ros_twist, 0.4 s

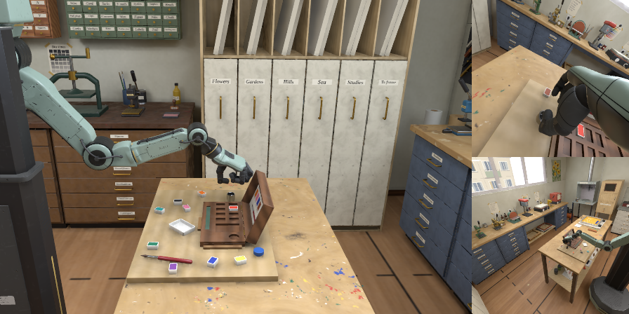R 188 -715 86, 17 -5 -98, -5 -100 4, 24, tips 22 27 129, 22 86 130, 8 53 90, -13 48 80. Base. Camera -1185 -665 713, 94 -4 -35, -3 -100 1

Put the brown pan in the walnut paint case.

twist: {linear: {x: 0.008, y: -0.112, z: -0.052}, angular: {x: 0.01, y: 0.52, z: -0.05}}
gripper: {position: 0.023}
thumb: {thumb_x: 0.000, thumb_y: 0.000, thumb_z: 0.000}
index: {index_x: 0.000, index_y: 0.000, index_z: 0.000}
middle: {middle_x: 0.000, middle_y: 0.000, middle_z: 0.000}
ring: {ring_x: 0.000, ring_y: 0.000, ring_z: 0.000}
cmd_vel: {linear: {x: 0.000, y: 0.000}, angular: {z: 0.000}}
